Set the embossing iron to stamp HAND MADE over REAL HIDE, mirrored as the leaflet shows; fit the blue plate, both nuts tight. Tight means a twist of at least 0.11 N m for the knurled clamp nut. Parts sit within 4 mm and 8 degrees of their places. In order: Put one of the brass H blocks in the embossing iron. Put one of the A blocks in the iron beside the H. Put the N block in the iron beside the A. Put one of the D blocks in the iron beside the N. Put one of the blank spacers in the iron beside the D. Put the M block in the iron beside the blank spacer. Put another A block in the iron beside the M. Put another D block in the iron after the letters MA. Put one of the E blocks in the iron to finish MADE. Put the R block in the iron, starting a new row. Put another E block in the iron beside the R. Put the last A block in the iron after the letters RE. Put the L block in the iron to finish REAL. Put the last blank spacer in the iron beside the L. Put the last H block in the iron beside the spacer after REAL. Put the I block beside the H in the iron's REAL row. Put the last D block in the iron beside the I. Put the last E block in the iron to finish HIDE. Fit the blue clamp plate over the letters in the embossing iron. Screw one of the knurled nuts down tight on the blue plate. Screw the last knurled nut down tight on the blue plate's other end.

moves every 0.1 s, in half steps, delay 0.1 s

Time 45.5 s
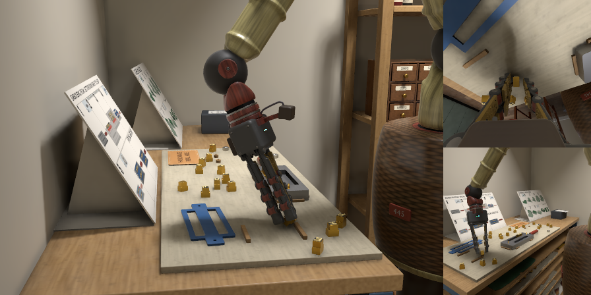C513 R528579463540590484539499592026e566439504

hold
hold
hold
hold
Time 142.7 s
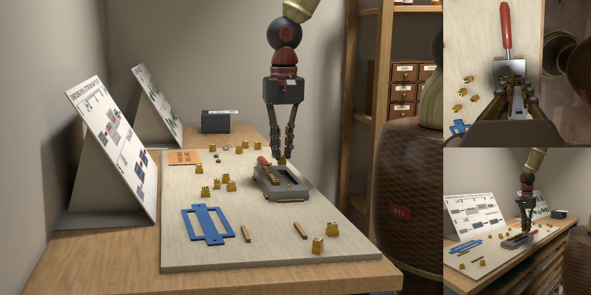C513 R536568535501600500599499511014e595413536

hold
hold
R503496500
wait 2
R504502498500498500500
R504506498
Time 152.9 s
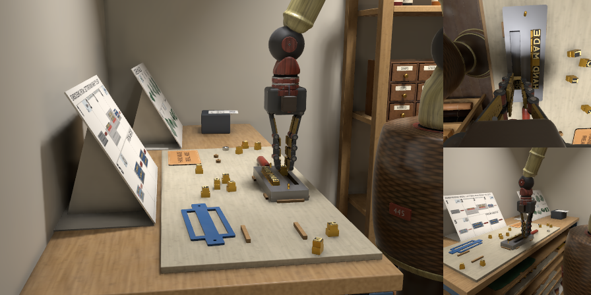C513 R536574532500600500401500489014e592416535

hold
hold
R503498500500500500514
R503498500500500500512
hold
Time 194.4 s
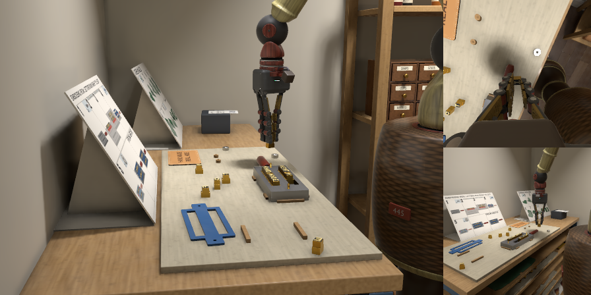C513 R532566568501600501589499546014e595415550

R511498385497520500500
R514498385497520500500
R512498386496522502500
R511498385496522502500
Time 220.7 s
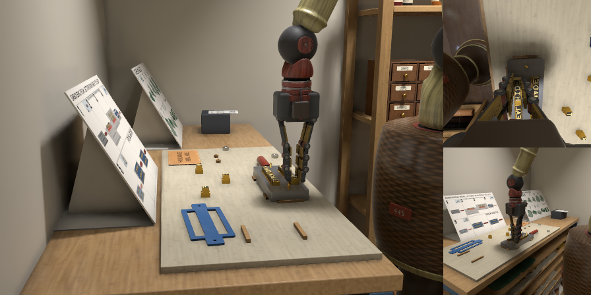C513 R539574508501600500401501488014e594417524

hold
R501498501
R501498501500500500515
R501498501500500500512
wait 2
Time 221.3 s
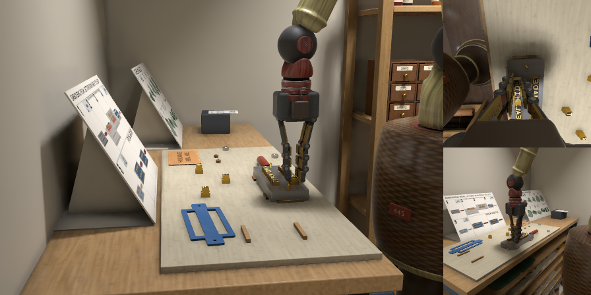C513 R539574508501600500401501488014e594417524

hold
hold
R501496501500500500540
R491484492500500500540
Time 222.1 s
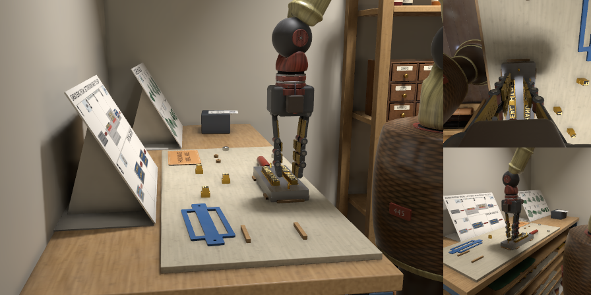C513 R533570503500600501401500487030e593417522

R403492416497496500540
R405496418499496501540
R406494419499494501535
R406498419
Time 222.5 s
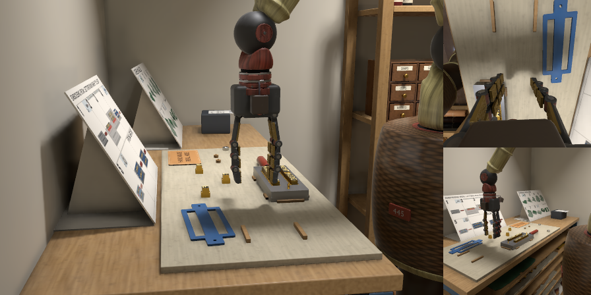C513 R513568485501600501401501484063e581424513

R406506419497496503500
R424520435
R447530457499498501500
R475526480
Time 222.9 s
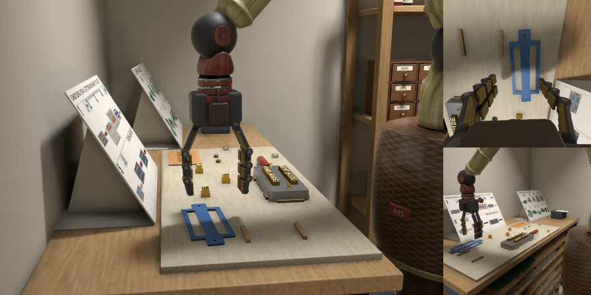C513 R495570468501600501402501481089e569435503

R494510495
hold
hold
hold
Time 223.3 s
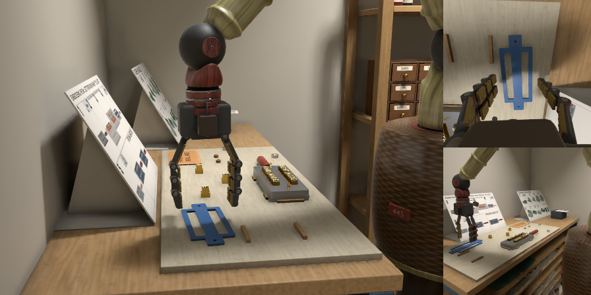C513 R491574465501600501402501481089e566439501

hold
hold
R500498503
hold
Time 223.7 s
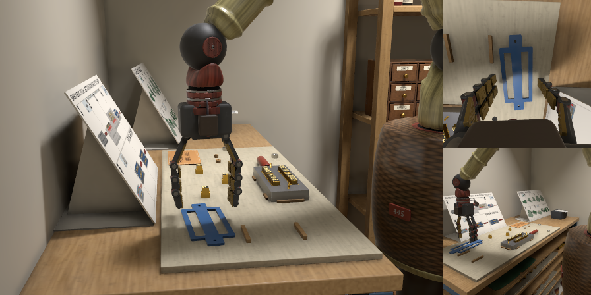C513 R491574465501600500402501481089e566439501

hold
R501510501499498501500
R501524501
R501532501500498500500
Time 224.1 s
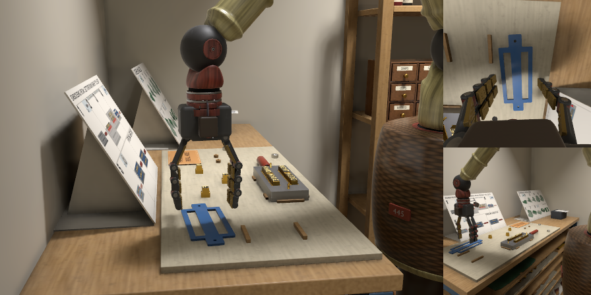C513 R491576465500600500402500480089e565440501

R500528500
R501522501
R501514501500500500482
R501504501
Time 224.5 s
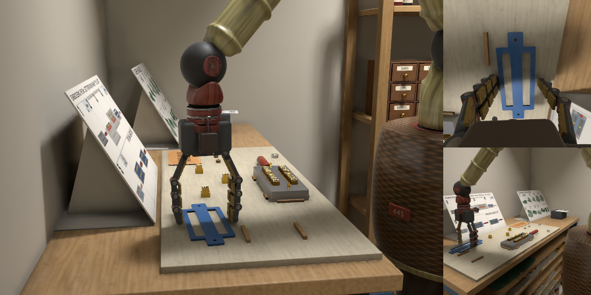C513 R491582465501600500402501480089e563444500

hold
hold
hold
hold
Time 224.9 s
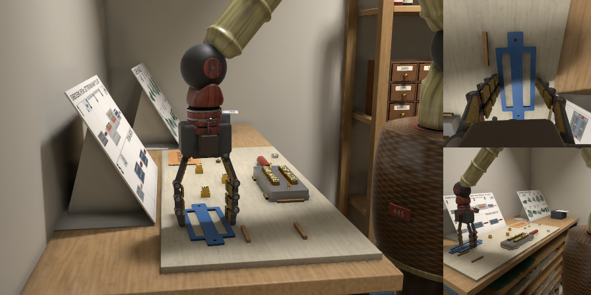C513 R491583465501600500402501480079e563444500

hold
hold
R501494501500500500490
R501484501
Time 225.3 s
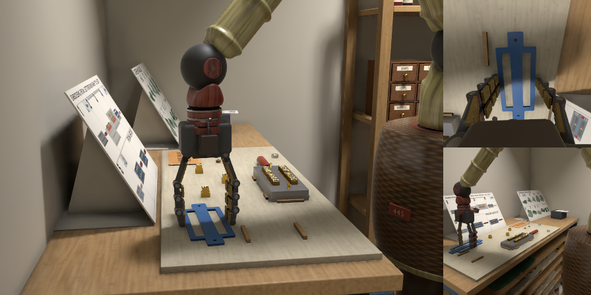C513 R491583465501600500402501480079e563444500

R500472503
R500454503
R503442506
R515444516
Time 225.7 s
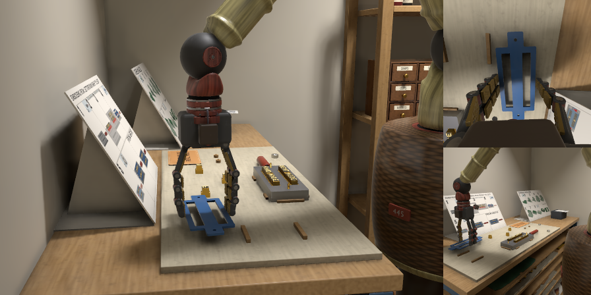C513 R491576465500600500402500480079e564441501

R528454534500502500500
R545468560
R560478582500504500500
R570490592
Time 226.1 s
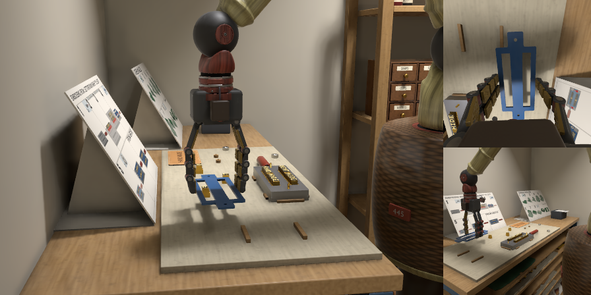C513 R498568474500600500402500481079e571433506

R572494593501504499500
R572498590501504499500
R569498590501504499500
R570498592501504499500
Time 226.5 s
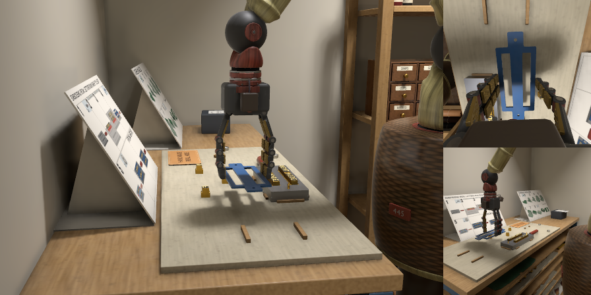C513 R512568494499600499401499484079e581424516

R570498592501504499500
R573504592501504499500
R569508588503504497500
R552518567503504497500
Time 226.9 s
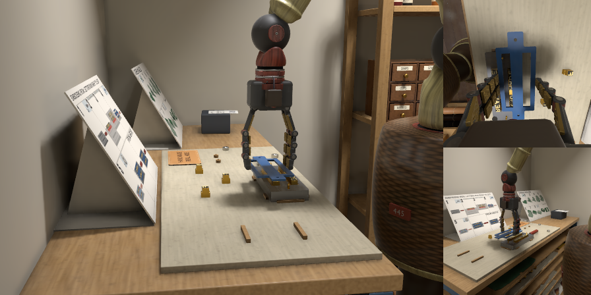C513 R527569513500600499401500486079e590418526

R532524543
R515518519
hold
hold
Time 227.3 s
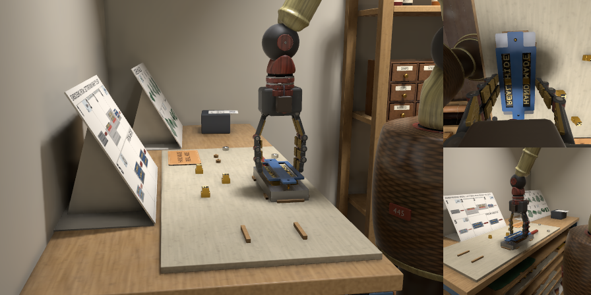C513 R532573521501600500401501488079e591418530

R503496500
hold
hold
hold
R503496500
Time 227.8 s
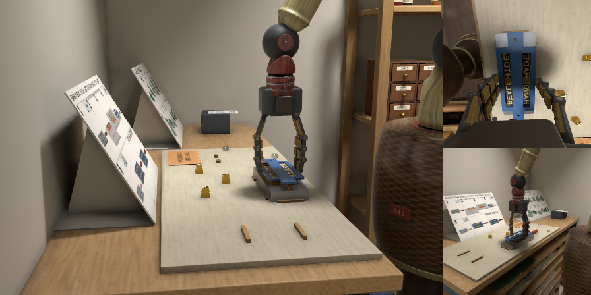C513 R532573521501600500401501488079e591418530

hold
hold
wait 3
R501500499500500503500
R503504500
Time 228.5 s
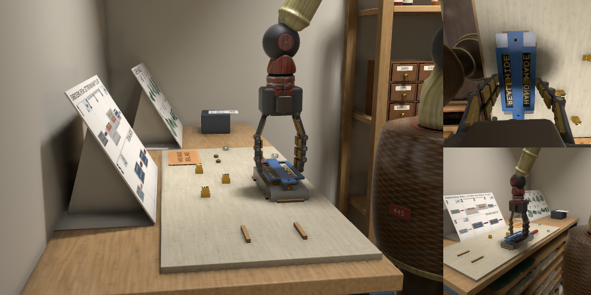C513 R532573521501600500401501488079e591418530

R503508500
R501508501
R501508501
R503508500
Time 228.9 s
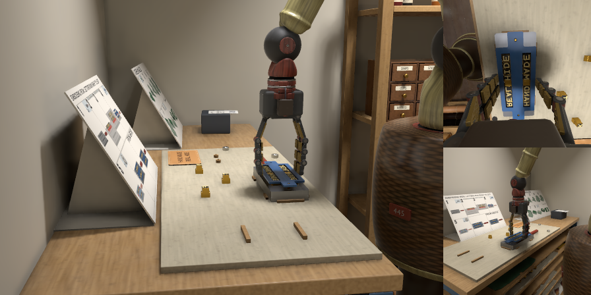C513 R532575521500600500401500488079e590419530

R503506500
hold
hold
hold
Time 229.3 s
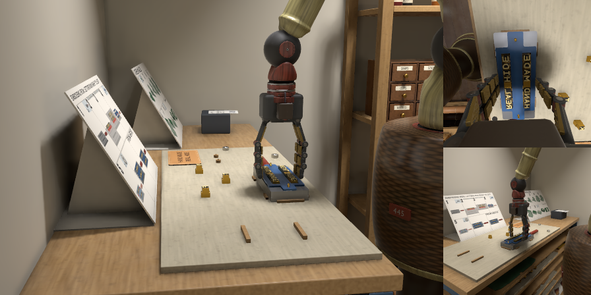C513 R532576521500600500401500488079e589419529

R503496500500500500514
R501496501500500500511
hold
R501498501
R503498500
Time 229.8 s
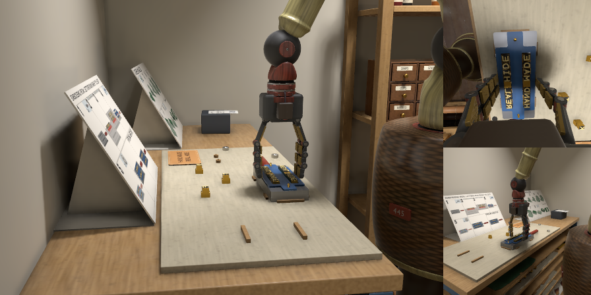C513 R532576521500600500401500488085e589419529

hold
R503494500
R503476500
R502458504500500497460
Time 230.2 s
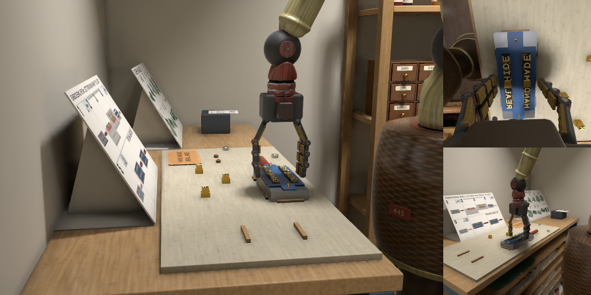C513 R532576521500600500401500488090e589419529

R504458520500502497460
R505472542500502500460
R509482576500502500460
R513486604500504500460
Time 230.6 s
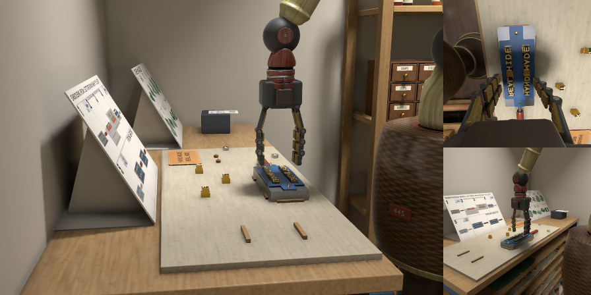C513 R533569526500600500401500489067e594416532

R514490618500504500467
R512494620501504501500
R514498618503504500500
R514498618503506500500
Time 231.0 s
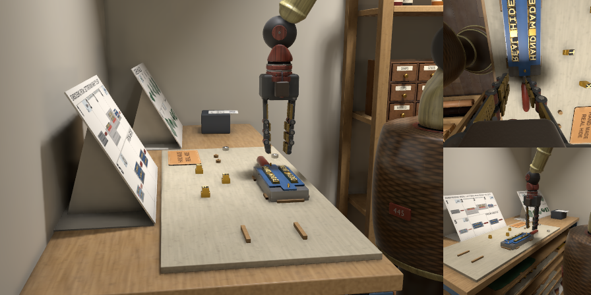C513 R535567551500600498400500492031e597414542

R514498618
R514500618503504500500
R515504620503504500500
R515510614503504500500
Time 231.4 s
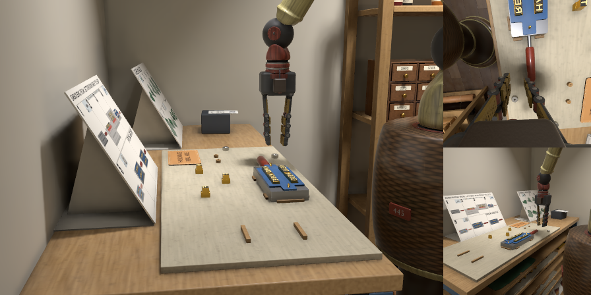C513 R536568575500600498400500495030e596416552

R511520586504504498500
R508528553
R505522524
hold
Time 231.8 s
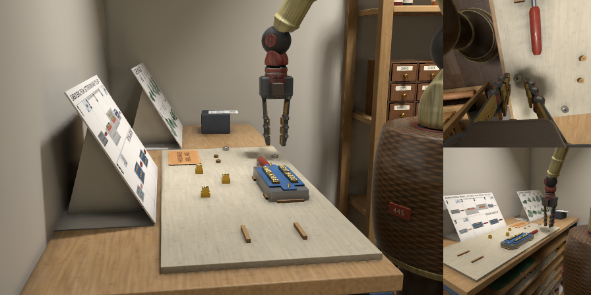C513 R538573592501600498400501497030e593419562

hold
hold
hold
hold
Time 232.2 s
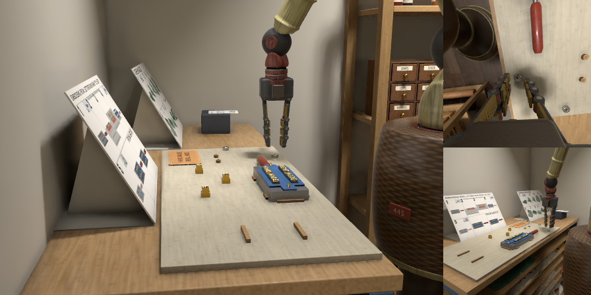C513 R538573592501600500400501497030e592420562

R500510500
R500522500
R501528499
R500524500500500503500
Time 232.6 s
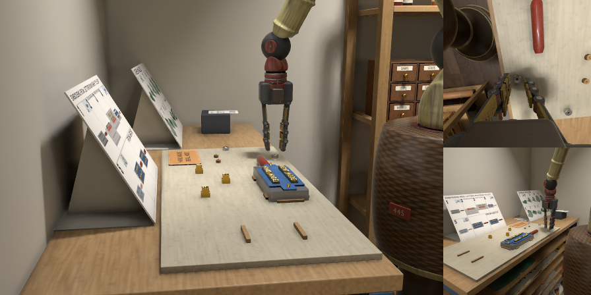C513 R538577592501600500400501497030e590422563

R501518499
R504510498501500501485
R503504500
R503500500500500500500
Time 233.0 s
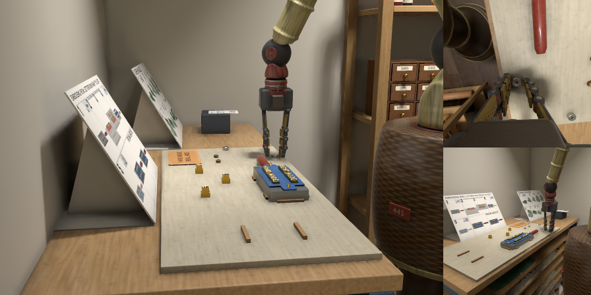C513 R537581592500600500400500497030e588424565

hold
hold
hold
hold
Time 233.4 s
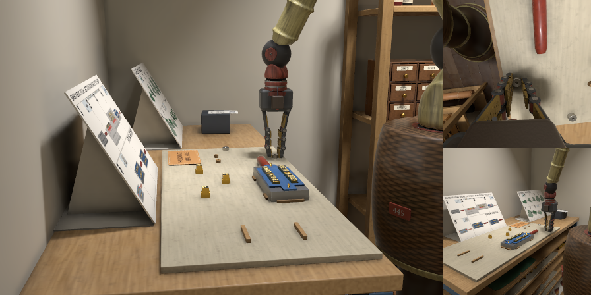C513 R537581592500600500400500497018e588424565

R501496499500500500494
hold
hold
R503494500
R503476500
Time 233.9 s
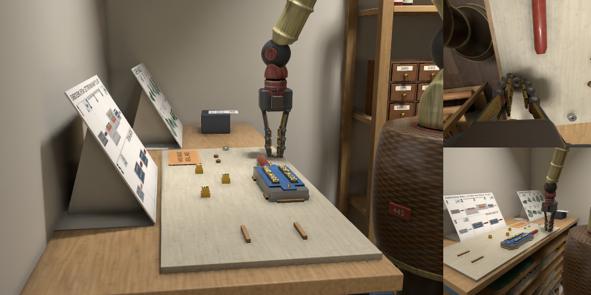C513 R537581592501600500400501497017e588424565

R501458496500498500500
R498442479500486500500
R495442455500468500500
R487454420500442500500
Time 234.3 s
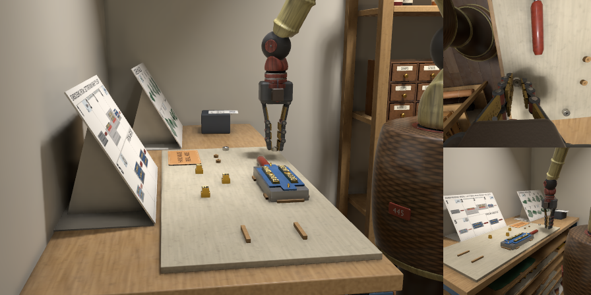C513 R537574590500600500400500493017e592420562

R481474390500420500500
R478488376499408499500
R479496375497406500500
R481500376497408500500
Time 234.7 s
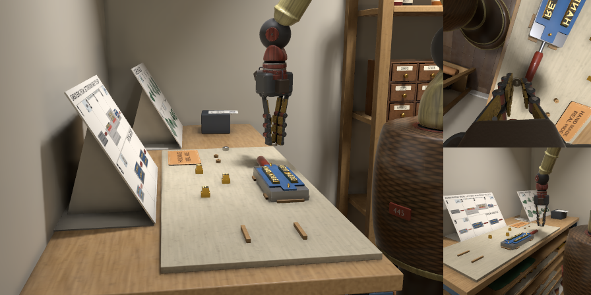C513 R534568570501600501417501444017e595416550

R482504380497412500500
R486510406497430500500
R492516441496454502500
R497512473496478502500
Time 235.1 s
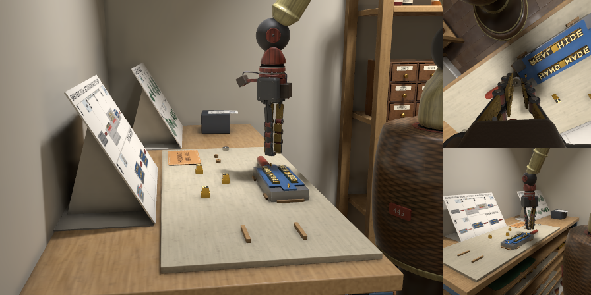C513 R530569546501600502464502407017e592416541

hold
hold
hold
hold
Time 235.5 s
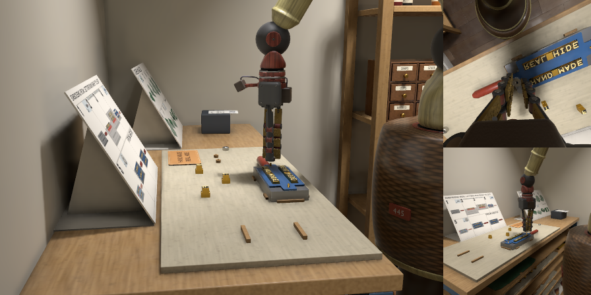C513 R530571543500600500473500404017e591417540

R501500499
R500502497
R501504499
R500504500
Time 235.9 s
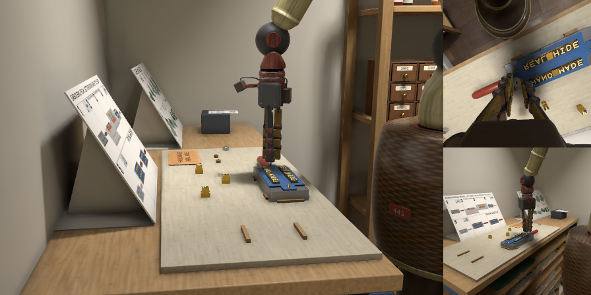C513 R529572543500600500473500404017e591418540

R503504500500500500500
R503504500
hold
hold
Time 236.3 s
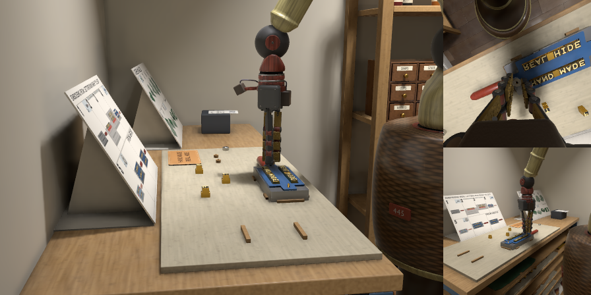C513 R529573543501600500473500404017e589418540

hold
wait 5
R500496503500546500490
R500496503500594500500
R502496504500614500500
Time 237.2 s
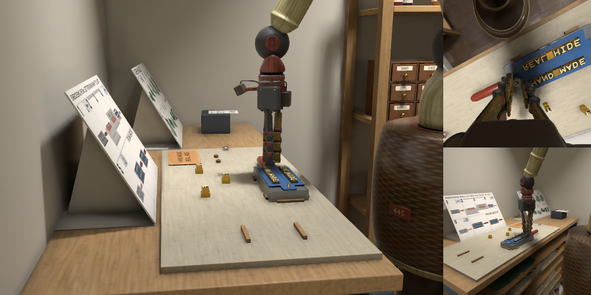C513 R529573543501600500462500407017e589419540

R502496504500616500500
R502496504501616499500
R503496503501616499500
R503496503503616500500
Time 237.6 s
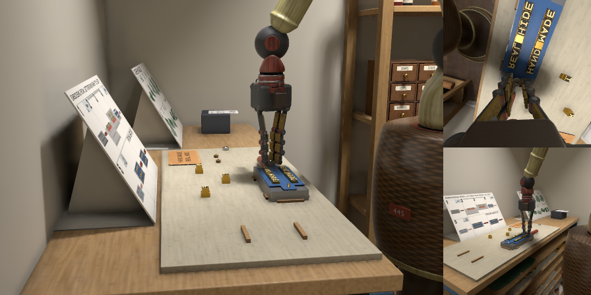C513 R529573543501600499406501466017e589419540

R503496503501616501500
R503496503500616500500
R504496501500616500500
R504496501500616500500
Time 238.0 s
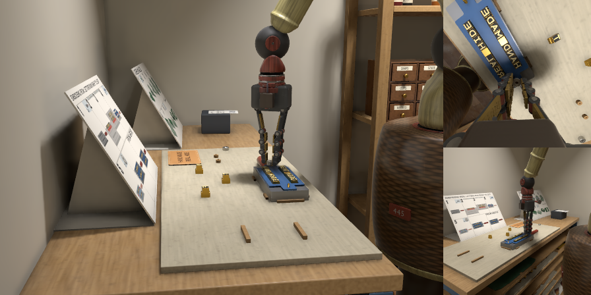C513 R530573543501600500411501546017e589418540

R504496501500616500500
R504496501500616500500
R504496501500616500500
R503496500500616500500
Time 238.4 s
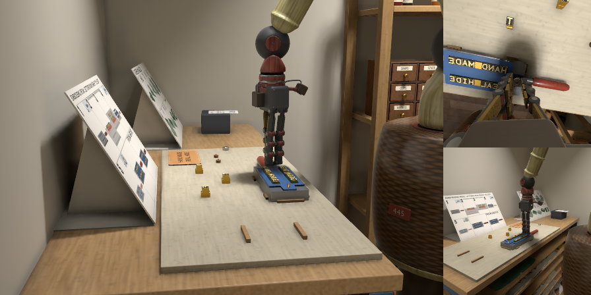C513 R530573543501600500475500597017e589418540

R503496500500614500500
R503496500500614500500
R501496499500616500500
R501496499500616500500
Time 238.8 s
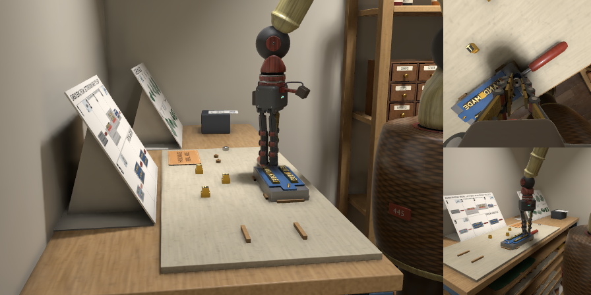C513 R530573543501600500555500583017e589418540

R501496499500614500500
R501496499500614500500
R500496500500616500500
R500496500500616500500
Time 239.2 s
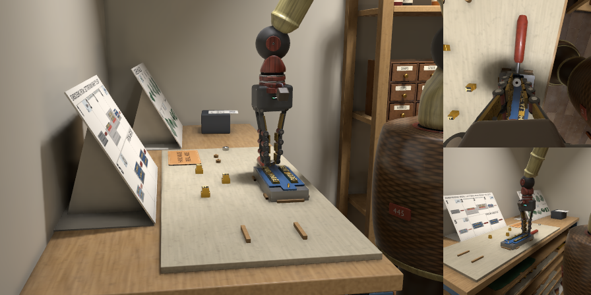C513 R530574543501600500599499515017e589418540

R500496500500614500500
R500496500500614500500
R499496501500616500500
R499496501500616500500
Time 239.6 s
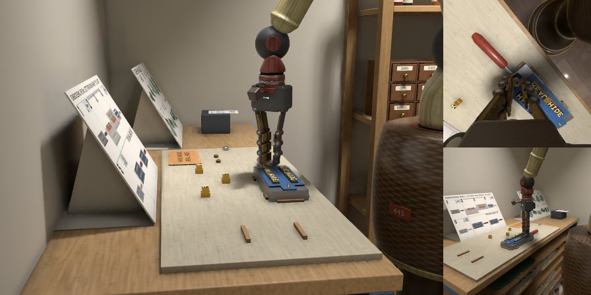C513 R530574543501600500577499437017e589418540

R499496501500608500500
R499496501501568501500
R499496501501526501500
hold
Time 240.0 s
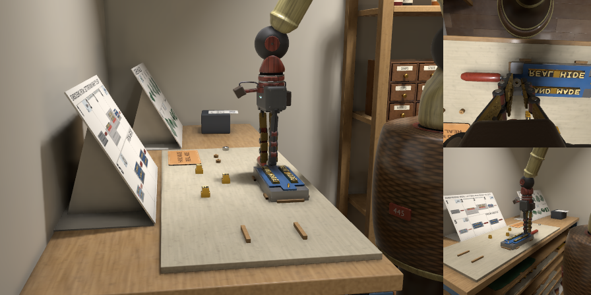C513 R529574543501600500517500402017e589419540

hold
R501496501500500500500
hold
hold
